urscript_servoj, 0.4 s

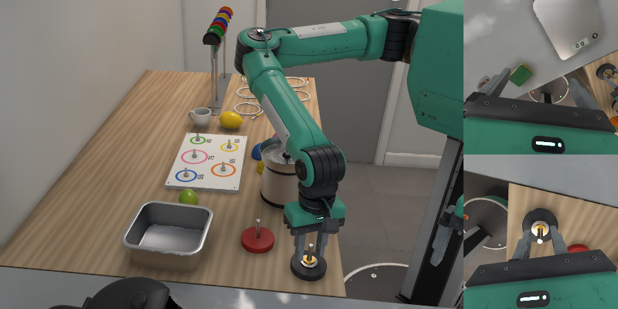R joints 91 25 -106 92 -90 73 4, 608 -77 948, 1 1 -100, 89 -46 0, 36. L joints 91 40 -80 91 -89 101 -129, 640 221 1128, 0 0 -100, 0 -100 0, 110. Torso joints 700. Camera 1179 289 1579, -59 -62 -52, -73 68 1
servoj([1.5814, 0.4317, -1.8470, 1.5972, -1.5719, 1.2818, 0.0680]) # right
rq_move(172) # right
servoj([1.5880, 0.6930, -1.3905, 1.5806, -1.5581, 1.7613, -2.2500]) # left
rq_move(0) # left
set_torso([0.700])

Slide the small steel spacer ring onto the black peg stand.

servoj([1.6658, 0.4818, -1.8179, 1.5814, -1.4943, 1.3426, 0.0575]) # right
servoj([1.5897, 0.6916, -1.3900, 1.5785, -1.5570, 1.7632, -2.2506]) # left
set_torso([0.699])
